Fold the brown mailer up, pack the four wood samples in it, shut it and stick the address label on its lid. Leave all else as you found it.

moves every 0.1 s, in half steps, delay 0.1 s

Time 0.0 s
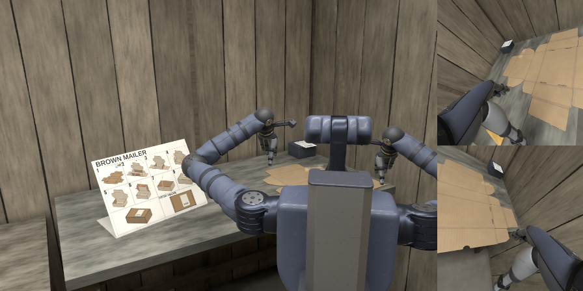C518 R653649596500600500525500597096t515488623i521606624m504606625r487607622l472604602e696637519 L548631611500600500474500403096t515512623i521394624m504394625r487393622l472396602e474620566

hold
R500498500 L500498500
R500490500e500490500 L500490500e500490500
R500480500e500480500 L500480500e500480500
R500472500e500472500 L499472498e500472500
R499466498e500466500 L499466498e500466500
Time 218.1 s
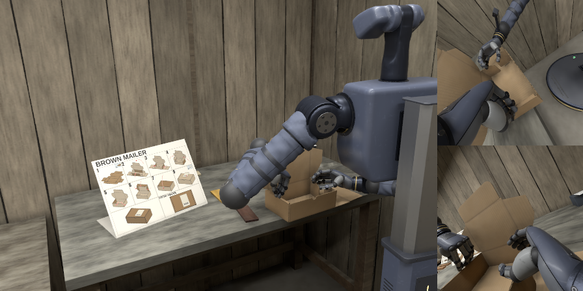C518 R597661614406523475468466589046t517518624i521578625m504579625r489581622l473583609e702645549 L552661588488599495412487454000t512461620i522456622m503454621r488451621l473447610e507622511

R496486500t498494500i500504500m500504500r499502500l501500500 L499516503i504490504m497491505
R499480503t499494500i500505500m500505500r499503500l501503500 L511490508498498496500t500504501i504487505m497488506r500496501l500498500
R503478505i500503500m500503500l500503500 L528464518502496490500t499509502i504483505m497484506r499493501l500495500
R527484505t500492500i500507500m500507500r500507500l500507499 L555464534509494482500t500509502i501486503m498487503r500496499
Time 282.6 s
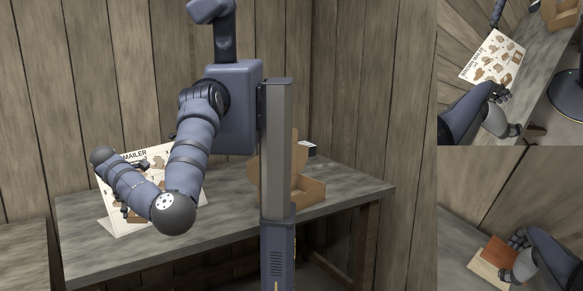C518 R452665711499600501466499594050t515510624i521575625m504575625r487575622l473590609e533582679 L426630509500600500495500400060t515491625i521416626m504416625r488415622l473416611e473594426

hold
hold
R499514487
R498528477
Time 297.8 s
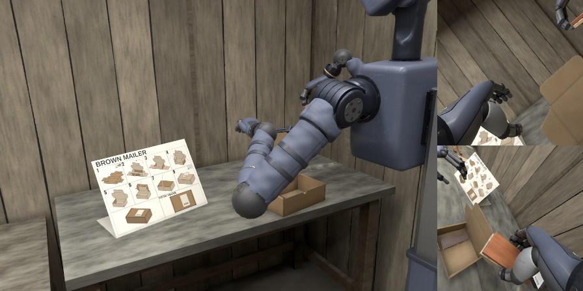C518 R597585642500600500410500543050t515512624i521577626m504577625r488577622l472590609e683582617 L525608591483580558521560423060t515491625i521416626m504416625r488415622l473416611e516609471

L516542477464492470500e500504524
L516528477470490468500e499504522
L517520479474488468500
L517514481478490473500
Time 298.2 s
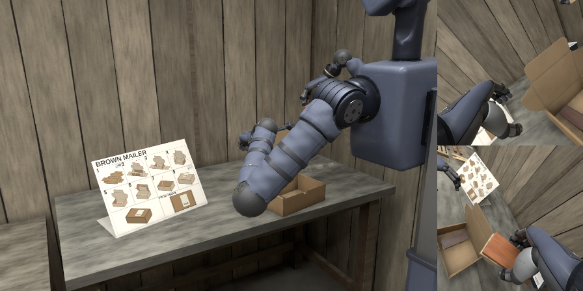C518 R597585642500600500410500543050t515512624i521577626m504577625r488577622l472590609e683582617 L529618585501594534537531412060t515491625i521416626m504416625r488415622l473416611e516610476

L516510482481492478500
L513506485485494483500
L509504491490496489500
L505502496495498494500
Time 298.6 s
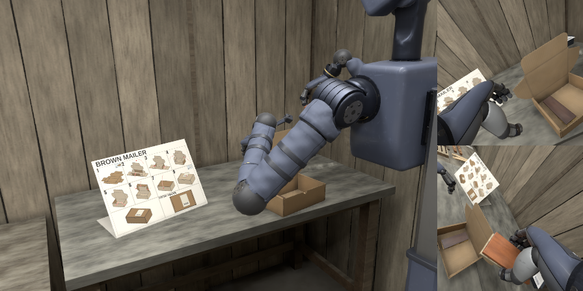C518 R597585642500600500410500543050t515512624i521577626m504577625r488577622l472590609e683582617 L533620581514596522545513412060t515491625i521416626m504416625r488415622l473416611e516611478

hold
L499500498
hold
hold
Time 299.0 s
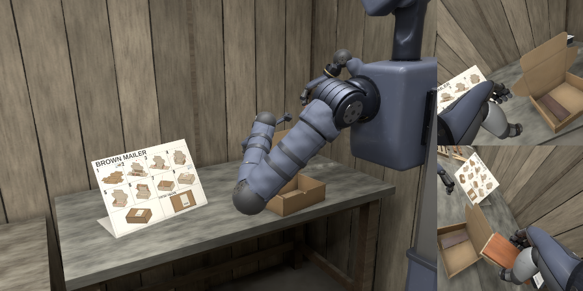C518 R597585642500600500410500543050t515512624i521577626m504577625r488577622l472590609e683582617 L534620580516597521546511412060t515491625i521416626m504416625r488415622l473416611e516611478

R502532481500486500500
R506566460500472500500
R507580455500466500500
R508578456500466500500
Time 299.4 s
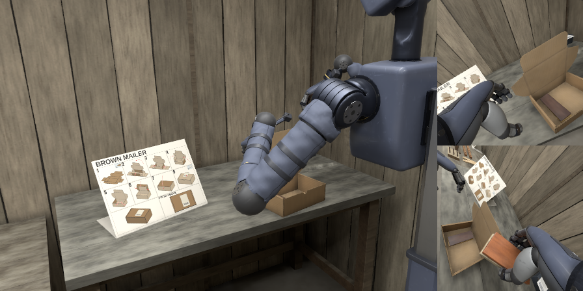C518 R597595636500600500405500530050t515512624i521577626m504577625r488577622l472590609e688588613 L533621580516597521546511412060t515491625i521416626m504416625r488415622l473416611e516611478

R507576455500468500500
R506576455500468500500 L500500500
R499578461500466500500
R491578467500466500500
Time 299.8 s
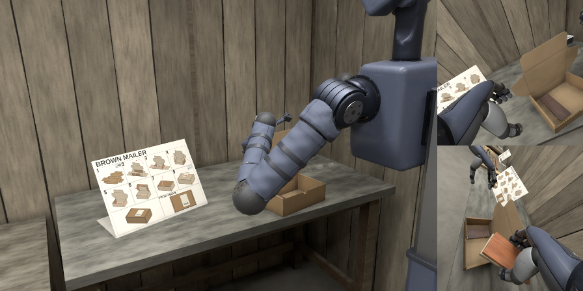C518 R599612627500600500400500504050t515512624i521577626m504577625r488577622l472590609e693595607 L534620580516597521546511412060t515491625i521416626m504416625r488415622l473416611e516611478

R480578476500468500500
R473576484498468501500
R464576490500468500500
R458576495500466500500
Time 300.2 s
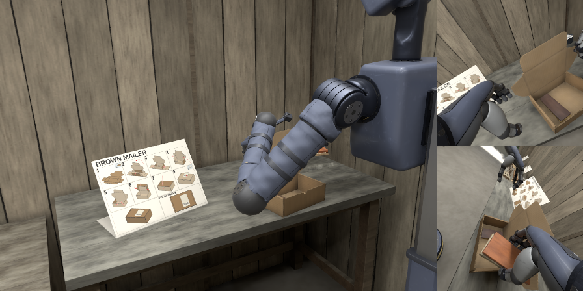C518 R594630622500600500402500479050t515512624i521577626m504577625r488577622l472590609e688601605 L534620580516597521546511412060t515491625i521416626m504416625r488415622l473416611e516611478

R455576499500466500500
R455576499500468500500
R455576499500468500500
R459570497501470502500
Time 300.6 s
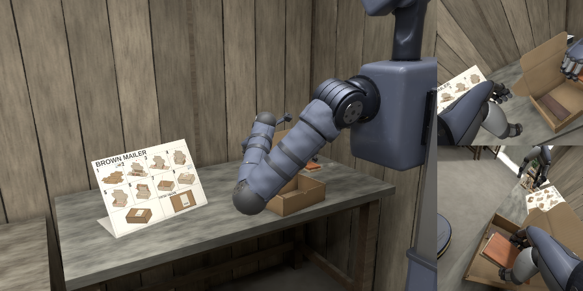C518 R584648621500600499411500454050t515512624i521577626m504577625r488577622l472590609e673605604 L534620581516597521546511412060t515491625i521416626m504416625r488415622l473416611e516611478

R475542498503482501500
R493512499
hold
hold
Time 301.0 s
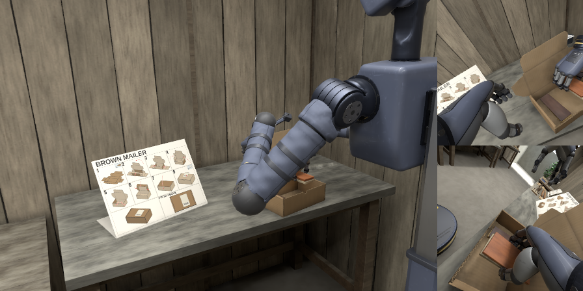C518 R579655621500600500417500445050t515512624i521577626m504577625r488577622l472590609e668606603 L533621581516596521546511412060t515491625i521416626m504416625r488415622l473416611e516611478

hold
hold
R498528501
R500558500500498500500
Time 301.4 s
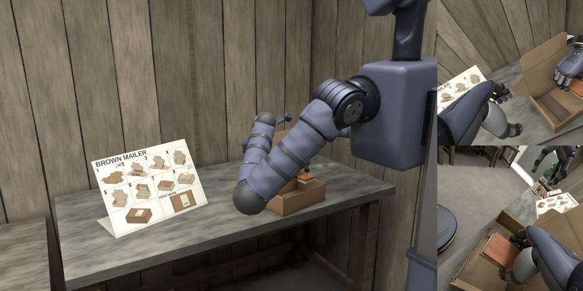C518 R579656621500600500417500445050t515512624i521577626m504577625r488577622l472590609e668606602 L534620581516597521546511412060t515491625i521416626m504416625r488415622l473416611e516611478

R502568499
R500566500
R500560500
R501550497
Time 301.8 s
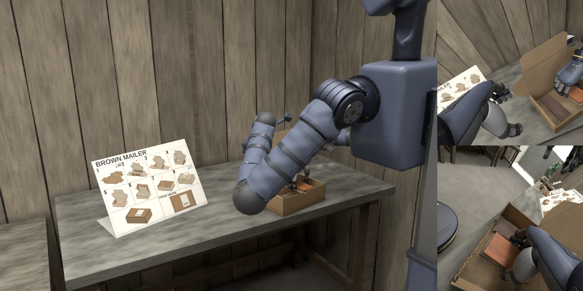C518 R579671621500600500417500444050t515512624i521577626m504577625r488577622l472590609e664610599 L534620581516597521546511412060t515491625i521416626m504416625r488415622l473416611e516611478

R502538499
R500528500t500514499i500492499m500495499r500498500
R500514500t500505500i500497500m500498500r500499500
Rt500499500i500501500m500501500r500501500l500501500
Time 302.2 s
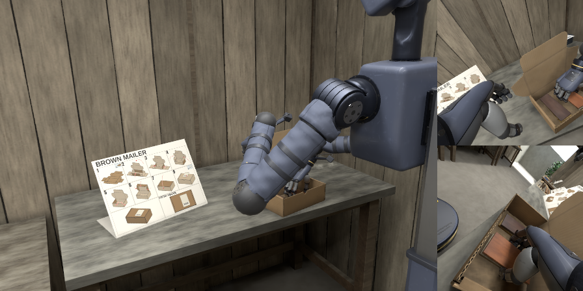C518 R579679621500600500417500444050t515512624i521577626m504577625r488577622l472590609e661611597 L534620580516597521546511412060t515491625i521416626m504416625r488415622l473416611e516611478

Rt500498500i500502500m500502500r500503500l500502499
Rt500497500i500504500m500504500r500504500l500504499
Rt500497500i500504500m500505500r500505500l500505498
Rt500493500i500511500m500510500r500511500l500508497
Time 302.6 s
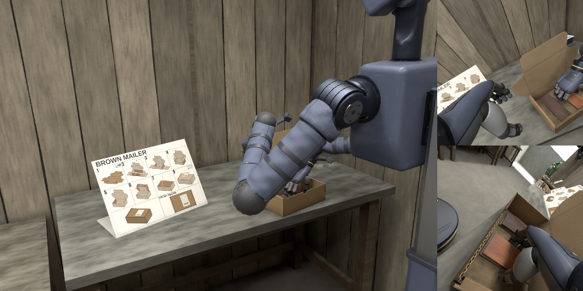C518 R579679621500600500417500444058t515508624i521581626m504581626r488581622l472593608e662611597 L534620580516597521546511412060t515491625i521416626m504416625r488415622l473416611e516611478

Rt500496500l500505498
Ri500505500m500506500l500501500
Rr500501499l500497501
Rl500495502
Rl500496502
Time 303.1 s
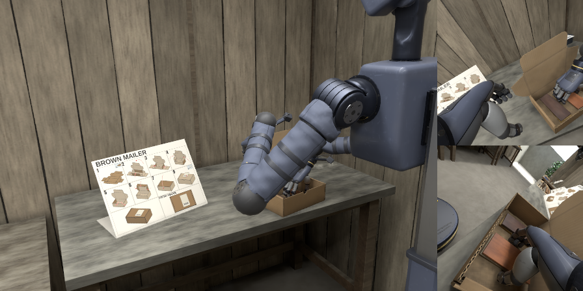C518 R579679621500600500417500444070t514504624i521589626m504590626r488590622l473595607e662611597 L534620580516597521546511412060t515491625i521416626m504416625r488415622l473416611e516611478

R501500502l500497501
hold
Rm500499500
R503498501l499503499
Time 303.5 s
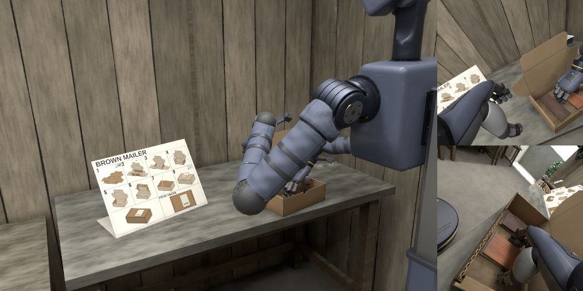C518 R580679621500600500417500444071t514504624i521589626m504590626r488590621l473588609e662611597 L534620580516597521546511412060t515491625i521416626m504416625r488415622l473416611e516611478

hold
hold
hold
R500486500 Lt500492500i500508500m500508500r500508500l499501499
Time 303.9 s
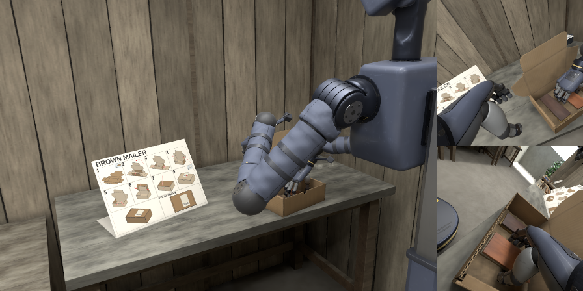C518 R580679622500600500417500444070t514504624i521589626m504589626r488590621l473590609e662611597 L534620580516597521546511412060t515491625i521416626m504416625r488415622l473416611e516611478

R500472500 Lt500489500i500512500m500512500r500512500l499505499
R500466500 Lt500489500i500512500m500512500r500512500l499504498
R500464500 Lt500499500i500501500m500501500r500506500l500505498
R500448500 Lt500493499i500504499m500501500r500504500l500506499
